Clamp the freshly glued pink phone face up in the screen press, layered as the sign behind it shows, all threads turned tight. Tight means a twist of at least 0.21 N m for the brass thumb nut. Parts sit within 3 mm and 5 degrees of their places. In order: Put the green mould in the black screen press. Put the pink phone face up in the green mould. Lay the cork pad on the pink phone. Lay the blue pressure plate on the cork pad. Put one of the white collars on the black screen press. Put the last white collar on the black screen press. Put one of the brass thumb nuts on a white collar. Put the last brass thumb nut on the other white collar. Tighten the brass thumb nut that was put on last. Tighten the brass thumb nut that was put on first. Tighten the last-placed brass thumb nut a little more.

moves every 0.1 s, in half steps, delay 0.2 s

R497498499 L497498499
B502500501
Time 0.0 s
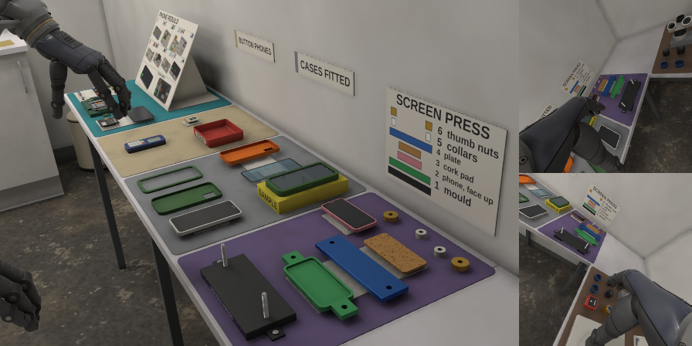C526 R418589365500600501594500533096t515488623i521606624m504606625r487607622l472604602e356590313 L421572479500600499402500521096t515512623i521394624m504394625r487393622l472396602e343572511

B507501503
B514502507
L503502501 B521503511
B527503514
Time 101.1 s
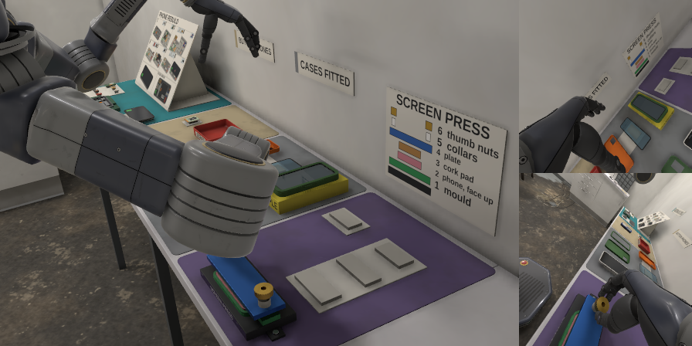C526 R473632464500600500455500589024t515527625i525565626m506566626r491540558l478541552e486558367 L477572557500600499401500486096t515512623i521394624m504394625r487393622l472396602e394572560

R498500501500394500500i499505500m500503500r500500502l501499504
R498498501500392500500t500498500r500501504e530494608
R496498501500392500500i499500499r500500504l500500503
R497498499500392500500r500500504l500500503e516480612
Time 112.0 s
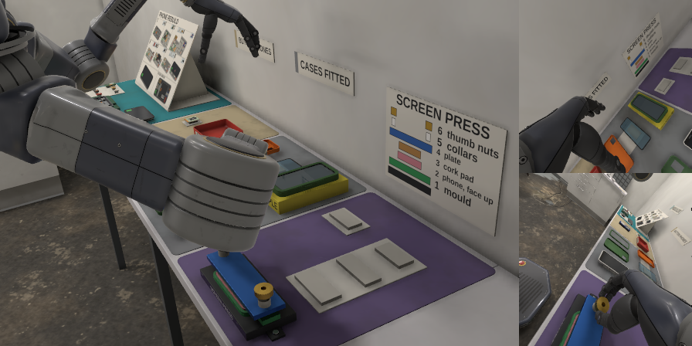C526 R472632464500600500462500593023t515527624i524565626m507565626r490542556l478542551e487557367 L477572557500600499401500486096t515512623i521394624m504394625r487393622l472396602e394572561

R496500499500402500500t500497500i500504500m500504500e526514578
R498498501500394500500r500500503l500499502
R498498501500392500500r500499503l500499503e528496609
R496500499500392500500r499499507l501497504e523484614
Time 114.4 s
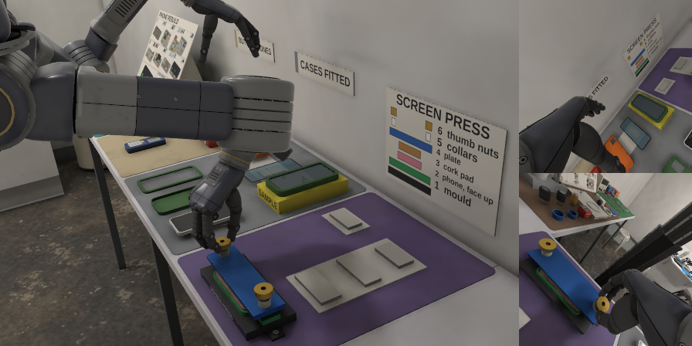C526 R472632464500600499417500444021t515529624i524565626m506564625r490540561l479539556e494557412 L477572557500600499401500486096t515512623i521394624m504394625r487393622l472396602e394572560

R499500498500608500500t502514496r500501497l500501498
R497500497500606500500e477510394
R497500499502606499500
R497498499502604499500m500494498r499501499l500501499e473492412
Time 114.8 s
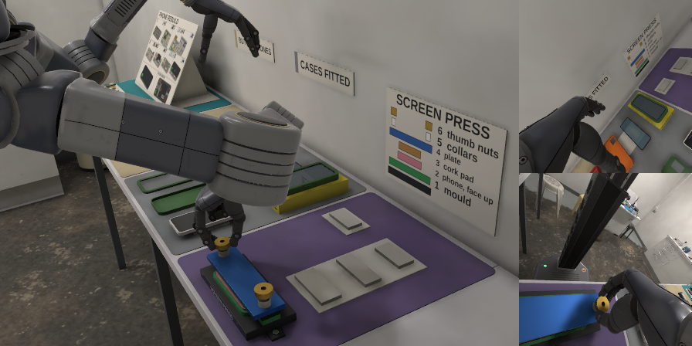C526 R473632464500600499403500523021t515529624i524565626m506564625r490540558l479540553e493561389 L477572557501600499401500486096t515512623i521394624m504394625r487393622l472396602e394572560

R497498499500596500500
R498498501500572500500t501508498i499496499m500497499r500501500e490474461
R498498501503536501500t500501500i500499500m500499500r501499500l500499501
R498500501500496500500t500499500i500501500m500501500
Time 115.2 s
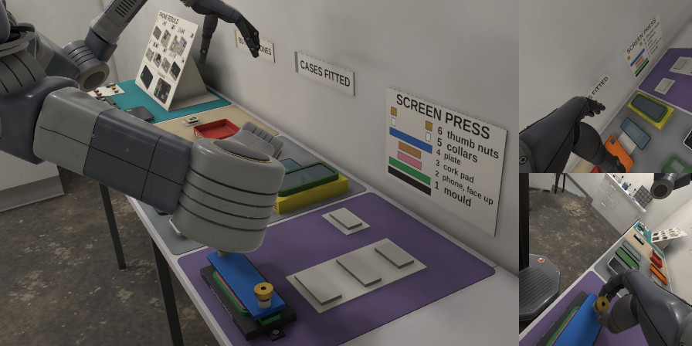C526 R473632464500600499447501585021t514528624i524564626m506564626r490541557l478541552e487559370 L477572557500600499401500486096t515512623i521394624m504394625r487393622l472396602e394572561

R498500501499454498500t501498500i500503500m500503500
R497500499500422500500t501497500i500504500m500504500e517518549
R497500499501404502500t500496500i500506500m500506500r500500502l501500501
R500498500500394500500i500504500l501499504e530506595
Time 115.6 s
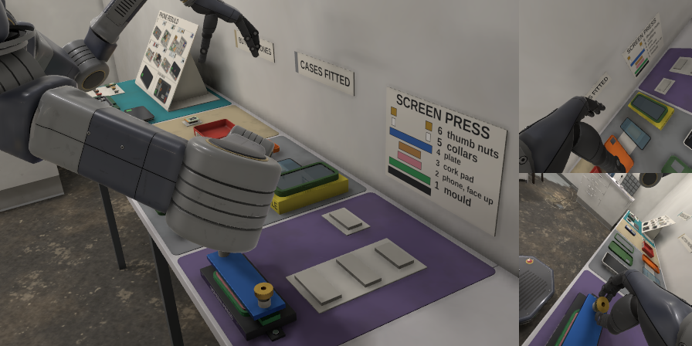C526 R473632464501600500447501585025t515526625i524566626m506565626r491540557l478540552e487559370 L477572557500600499401500486096t515512623i521394624m504394625r487393622l472396602e394572560

R498498501500392500500t500499500i499502500r499500505l500499503
R497498499500392500500e522486610
R497500499499392498500l500500502
R497500499499392498500r500500502l501499502e505480610
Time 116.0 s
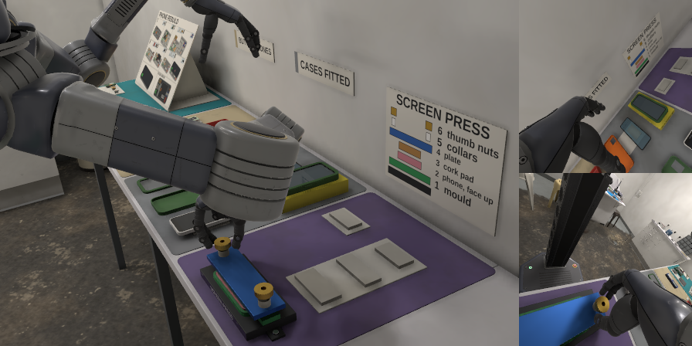C526 R473632464500600500403500524034t515523625i524571626m506571626r491540560l479539555e493561388 L478572557500600499401500486096t515512623i521394624m504394625r487393622l472396602e394572561

R497500499500392500500r500500502l501500502
R499500498500392500500r500500502l501500502e493476590
R499500498499394498500r500500502
R499498498499396498500r500500502l500500501e487474567
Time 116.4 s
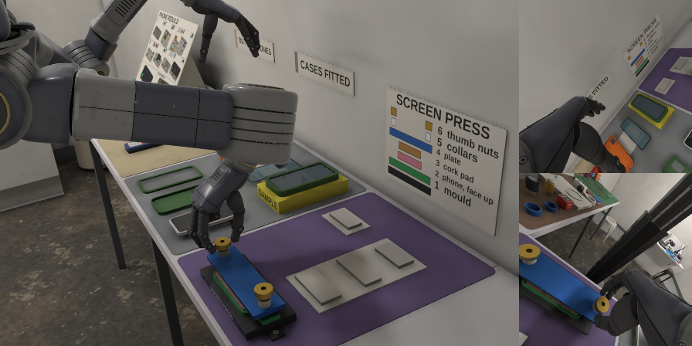C526 R472632464500600500417500444033t515523625i524571626m506571626r490540563l479538558e494557411 L477572557500600499401500486096t515512623i521394624m504394625r487393622l472396602e394572560

R497498497500404500500
R499498496500426500500t500506500i500494500m500494500
R499500498500462500500
R499500498500488500500t500505500i500493500m500494500
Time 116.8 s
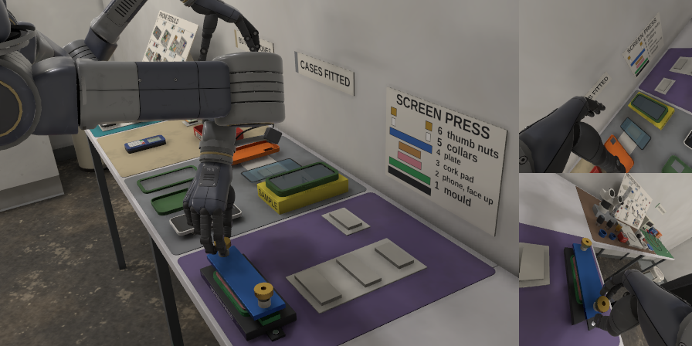C526 R472632464500600500481500402033t515523625i524571626m506571626r490540566l479539559e492551425 L477572557500600499401500486096t515512623i521394624m504394625r487393622l472396602e394572560

R499500498t500505500i500498499m500499499
Rt500504499i500496499m500497499e499494504
Rt501509497i499494498m500495498r500500498l500501498
Rt501514496i499491498m500492497r500500497l501500497
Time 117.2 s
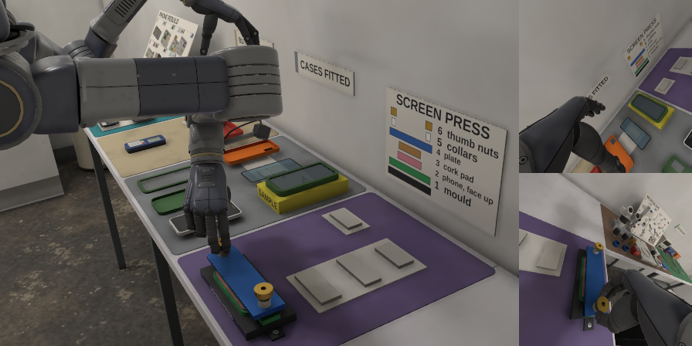C526 R472632464500600500499500400023t515528625i524566626m506566626r490540566l479539559e491550427 L477572557500600499401500486096t515512623i521394624m504394625r487393622l472396602e394572560

R499500498500514500500r500500497l501501497
R499500498500548500500m500492497r500500497l501501497
R499500498500580500500t502512496r500500497e508520466
R499500496500598500500r500500497l500500498
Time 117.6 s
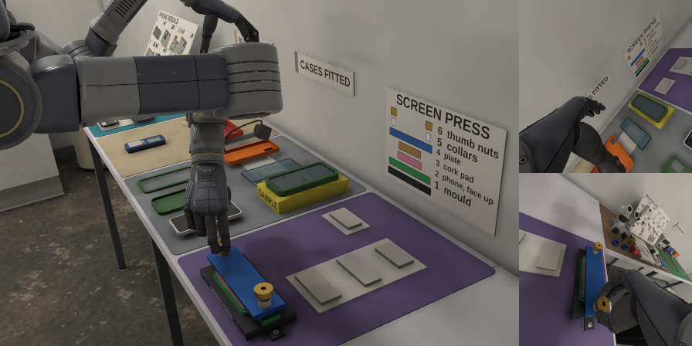C526 R472633464500600500495500400021t514530624i524565626m506566625r490540563l479539557e492550427 L477572557500600499401500486096t515512623i521394624m504394625r487393622l472396602e394572560

R497500497502606499500r500500497l500500498e512524438
R497498499502608499500
R499498498502608499500t503513497r500501498l500501498e506524412
R499500498500606500500
